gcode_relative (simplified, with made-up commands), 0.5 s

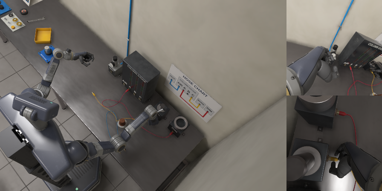R 678 -265 33, 42 48 -77, -21 -78 -60, 11, tips 17 29 106, 17 66 108, 7 43 72, -10 41 62, -22 39 56. L 556 294 236, 23 -84 -50, -97 -26 0, 10, tips 17 -29 107, 17 -65 108, 7 -43 74, -10 -40 66, -21 -39 59. Base. Camera 45 -571 1607, 39 27 -88, 71 -69 10

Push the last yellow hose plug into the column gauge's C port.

T1 G91 G1 X-16.5 Y20.5 Z39.1 A-0.4 B-0.4 C1.2 S14.1
T1 M100 (thumb) 0.0 -1.3 0.0
T1 M100 (index) 0.3 1.4 0.1
T1 M100 (middle) 0.0 -0.3 1.1
T1 M100 (ring) 0.2 -0.8 2.8
T1 M100 (little) 0.3 0.5 1.3
T2 G91 G1 X0.0 Y0.0 Z0.0 A0.0 B0.0 C0.0 S10.6
M100 (base) -0.3 0.1 0.0
